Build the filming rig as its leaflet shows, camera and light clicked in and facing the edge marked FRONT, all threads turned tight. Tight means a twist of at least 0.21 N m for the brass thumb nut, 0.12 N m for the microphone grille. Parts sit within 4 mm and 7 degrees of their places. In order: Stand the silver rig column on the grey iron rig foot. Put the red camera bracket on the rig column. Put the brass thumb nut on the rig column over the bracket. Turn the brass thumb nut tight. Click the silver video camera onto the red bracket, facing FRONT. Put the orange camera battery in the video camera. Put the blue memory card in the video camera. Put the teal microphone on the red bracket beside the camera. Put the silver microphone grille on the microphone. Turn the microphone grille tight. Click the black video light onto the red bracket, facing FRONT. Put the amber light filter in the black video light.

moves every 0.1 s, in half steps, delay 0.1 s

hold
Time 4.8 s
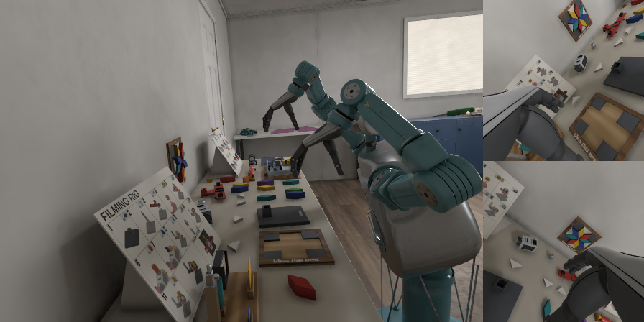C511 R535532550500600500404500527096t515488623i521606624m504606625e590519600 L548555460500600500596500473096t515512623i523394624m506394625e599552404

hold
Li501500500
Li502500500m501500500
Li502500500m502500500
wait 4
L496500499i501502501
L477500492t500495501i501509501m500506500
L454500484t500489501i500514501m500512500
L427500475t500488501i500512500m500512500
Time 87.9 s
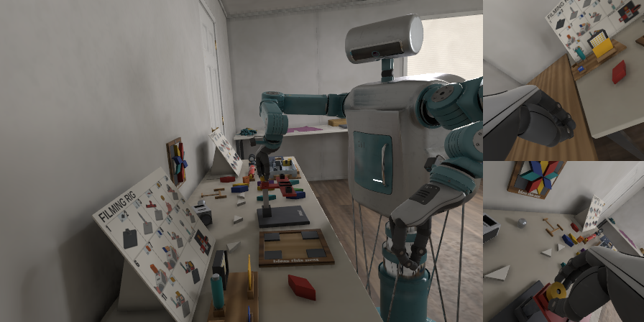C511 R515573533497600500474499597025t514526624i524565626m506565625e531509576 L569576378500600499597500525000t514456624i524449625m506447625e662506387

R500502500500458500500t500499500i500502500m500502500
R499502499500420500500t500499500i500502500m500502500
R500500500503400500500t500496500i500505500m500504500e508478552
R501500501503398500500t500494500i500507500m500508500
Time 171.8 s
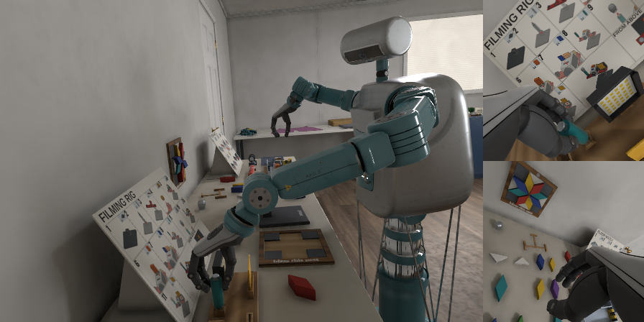C511 R541544598500600500422500563031t515524624i524569626m507570625e591503648 L479594399500600500600500496021t515472625i524438626m506435625e573526399

Li500500499m500505500
Lm500506500
Lt500499500m500505500
Lt500494499i499502499m500501499
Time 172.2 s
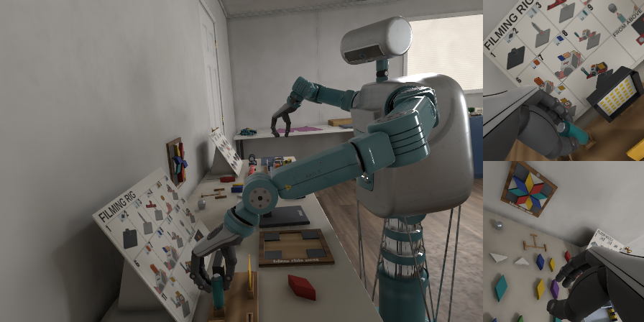C511 R541544598500600500422500563031t515524624i524569626m507570625e591503648 L479594399500600500600500496020t515474625i524438625m506440626e573526399

Lt501485496i499506498m500504497
Lt502478493i498510497m499508495
L500498500t502480494
L500490500t501483495
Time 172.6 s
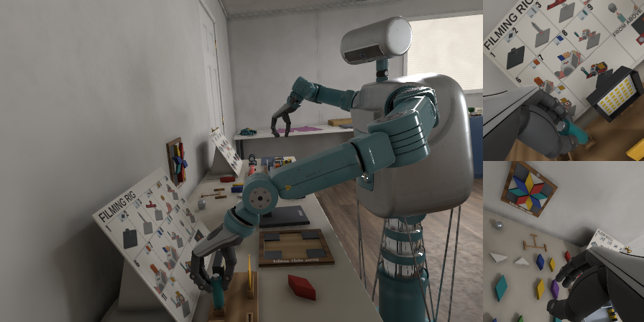C511 R541544598500600500422500563031t515524624i524569626m507570625e591503648 L480595399500600500600500496016t515470624i524439625m506440625e573526399

L500482500m500508497
L500474500501498499500
L500466500i499509497
L502448504500500500500t502481494i499510497m500509496
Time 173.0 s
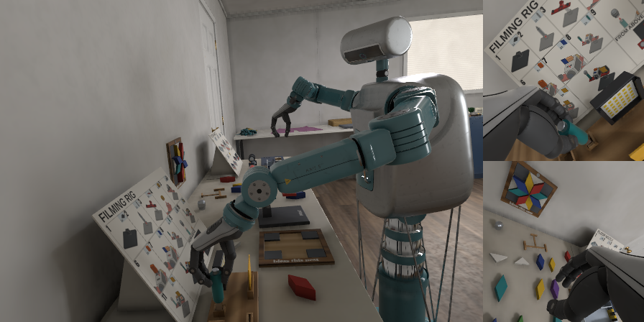C511 R541544598500600500422500563031t515524624i524569626m507570625e591503648 L479590399500600500600500497016t515470624i523439625m506440625e573525399

L504430510t502478492i498512496m499510495
L510412524t502476492i498513496m499511495e522464485
L518402536e522462485
L524402548
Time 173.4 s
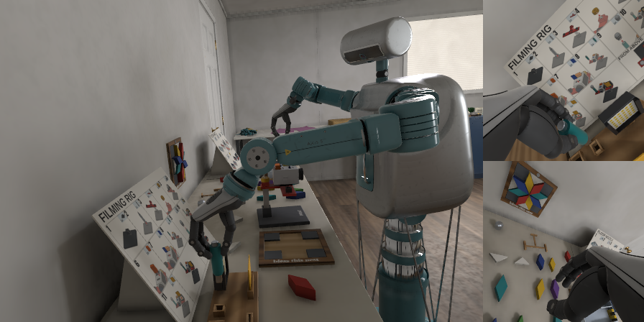C511 R541544598500600500422500563031t515524624i524569626m507570625e591503648 L481574402500600500600500496015t515470624i524439625m506441625e576520396

L527408556i497513495
L534424569
L540440583
L545460592
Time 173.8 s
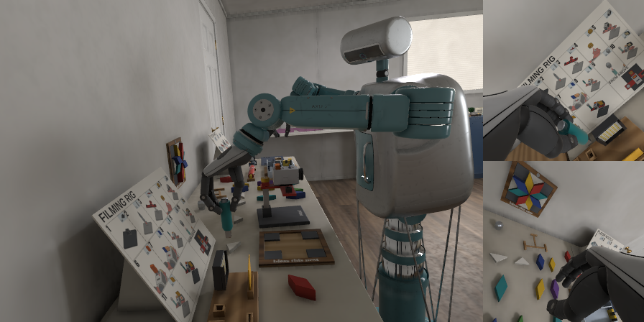C511 R541544598500600500422500563031t515524624i524569626m507570625e591503648 L488556416500600500600500496015t515470624i524439625m506441625e581515394

L548476598501500501500
L548486601
L549494602e490488504
L549498602
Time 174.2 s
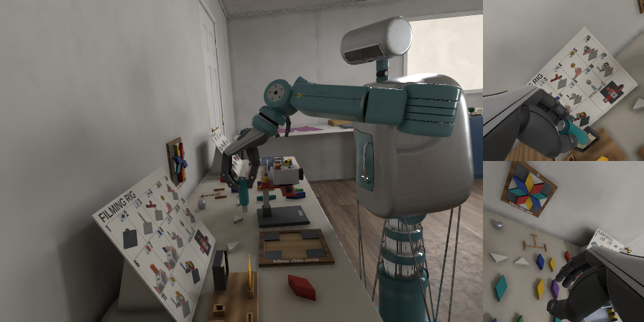C511 R541544598500600500422500563031t515524624i524569626m507570625e591503648 L498551437498600500600502497015t515470624i524439625m506441625e583513393

L549500602
L550500601
L550500601500498500500
L549500602e446480537
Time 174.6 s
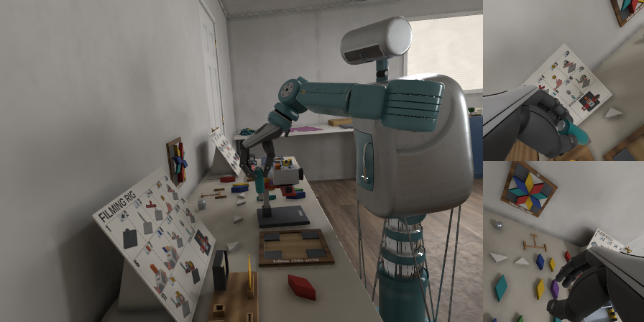C511 R541544598500600500422500563031t515524624i524569626m507570625e591503648 L509551458499600500600501497015t515470624i524439625m506441625e577511396

L549500602e440478545
L549500602e435476557
L548500601
L549500599
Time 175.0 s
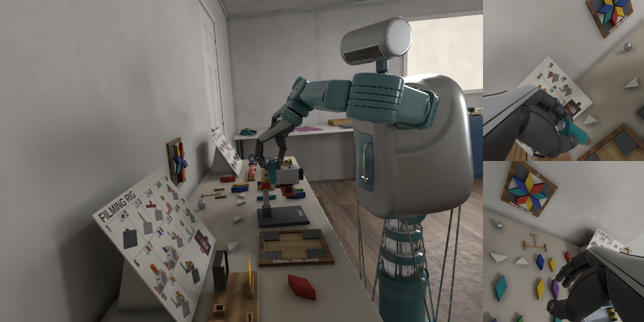C511 R541544598500600500423500563031t515524624i524569626m507570625e591503648 L520551480498600500600502497015t515470624i524439625m506441625e564507406

L550500601501500501500
L549502599
L546508594e447482602
L533526567e464496579
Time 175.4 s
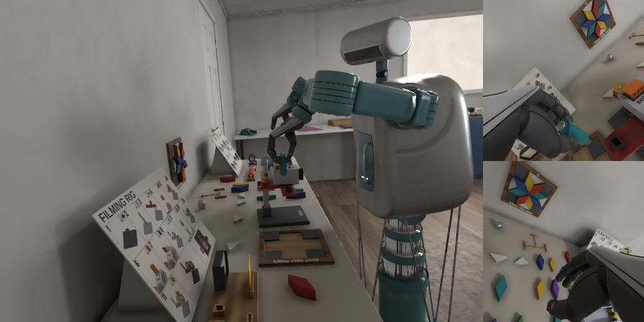C511 R541544598500600500423500563031t515524624i524569626m507570625e591503648 L530552501497600500600503498015t515470624i524439625m506441625e550503425

L516538535e480510544
L506530511e490516516
Lt502484495i498511496m500507497
Li498510496
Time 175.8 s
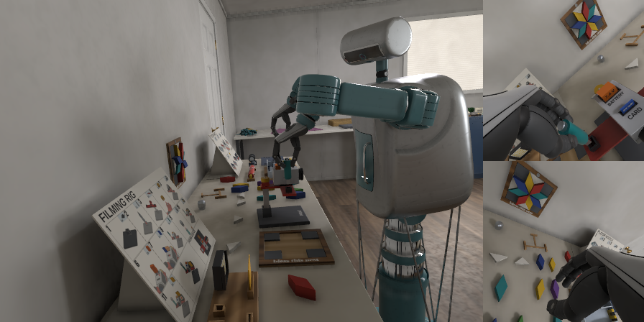C511 R541544597500600500422500563031t515524624i524569626m507570625e591503648 L534558508498600500600502498015t515470624i524439625m506441625e545504436

hold
L500500500
L500506500
L501512501
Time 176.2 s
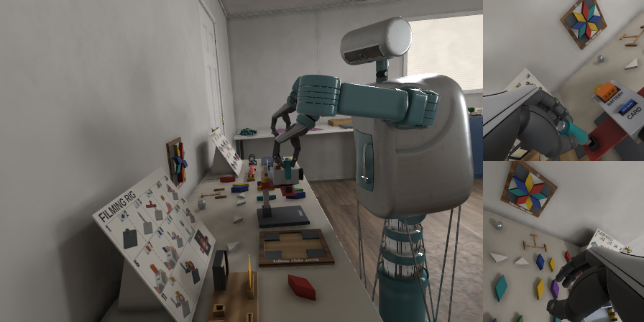C511 R541544598500600500422500563031t515524624i524569626m507570625e591503648 L534558508498600500600502498016t515470624i524439625m506441625e545504436

L501516501
L500518500
L500520497
L501522496
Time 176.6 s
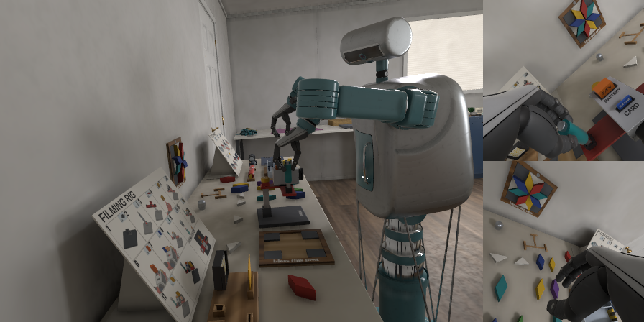C511 R541544598500600500422500563031t515524624i524569626m507570625e591503648 L534561508497600500600503498016t515470624i524439625m506441625e544506436

L500520497
L499516499
hold
Lt502483494i498511496
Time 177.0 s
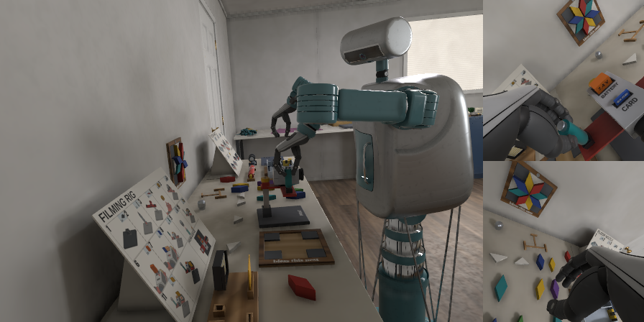C511 R541544598500600500422500563031t515524624i524569626m507570625e591503648 L534565508497600500600503498016t515470624i524439625m506441625e544509436

L500504500t502480494i498512496m500508497
Lt502478492i498513495m500509496
Lt502482495i498511497m500507497
L500502500t501494499i499503499m500503499
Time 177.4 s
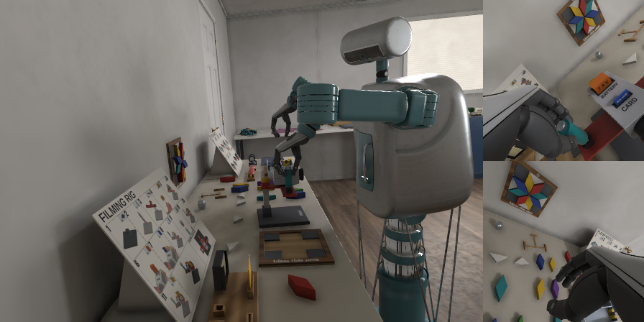C511 R541544598500600500422500563031t515524624i524569626m507570625e591503648 L534565508497600500600503498015t514470624i524439625m506441625e544509436

L500500500t500501500i500499500m500499500
Lt500501500i500498500
L500496500t500501500i500498500m500498500
L500478500t500502500i500498500m500497500
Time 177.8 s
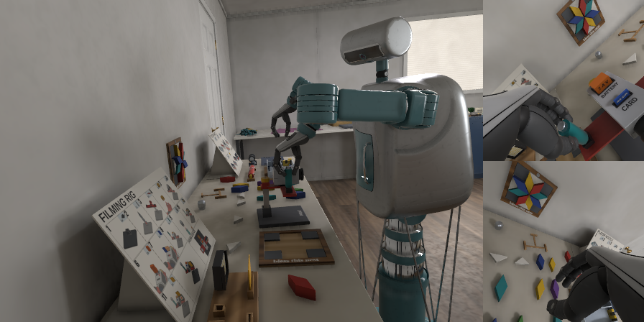C511 R541544598500600500422500563031t515524624i524569626m507570625e591503648 L534565508498600500600502498019t514473624i524437625m506440625e544509436

L500458500t500505500i500494500m500492500
L500448500t501508500i500491500m500489500e507466496
L503450500t501506500e508462497
L501468501t501503500m500495500e504480498
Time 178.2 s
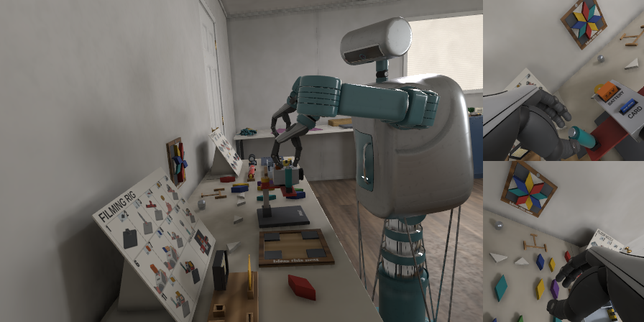C511 R541544598500600500422500563031t515524624i524569626m507570625e591503648 L534556508497600500600503498034t515479624i524430625m506430625e545504436

L500488500e501496501
hold
hold
hold
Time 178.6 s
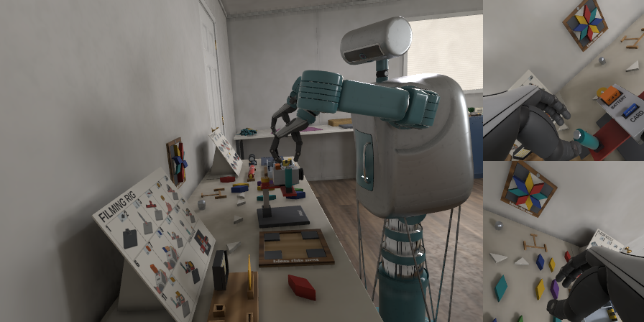C511 R541544598500600500422500563031t515524624i524569626m507570625e591503648 L534553508498600500600502498038t515480624i524427625m506427625e545502435

hold
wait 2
L491490486500502500500t500504500i500495500m500495500
L481486468500506500500t500506500i500492500m500492500
L468500444500508500500t500506500
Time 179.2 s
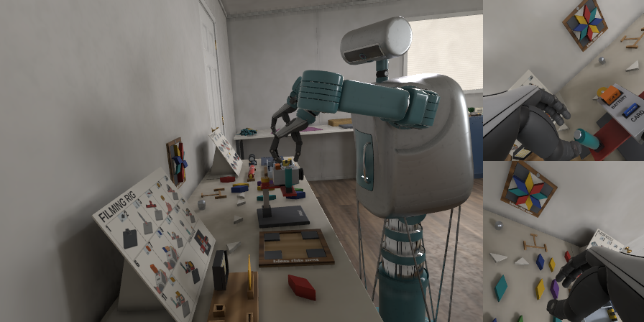C511 R541544598500600500422500563031t515524624i524569626m507570625e591503648 L534553507498600500600502497040t515481624i524426625m506426625e546502434

L457524429499508499500i500497500m500497500
L451540421500510497500
L451546418501510499500e560534414
L451548418500510500500
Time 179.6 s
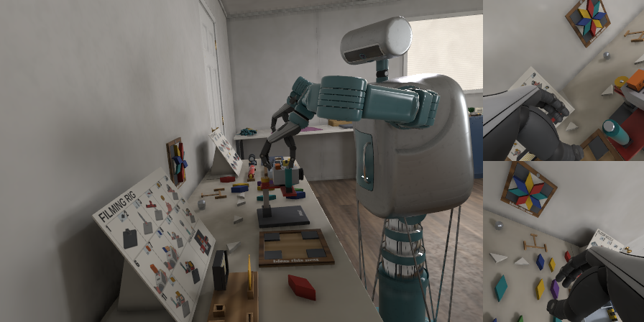C511 R541544598500600500422500563031t515524624i524569626m507570625e591503648 L525556493499600500600501490052t515486624i524420625m506420625e554507417

L451548418500508500500
L453548419500508500500
L451548421500510500500
L451548421499510499500
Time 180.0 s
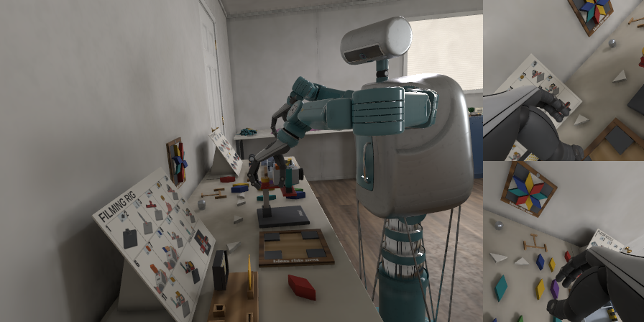C511 R541544598500600500422500563031t515524624i524569626m507570625e591503648 L515567476499600500599501484052t515487624i524420625m506420625e567514403

L451548418499508499500
L451548421500508500500
L456546425500508500500
L463538437499508501500e513504493
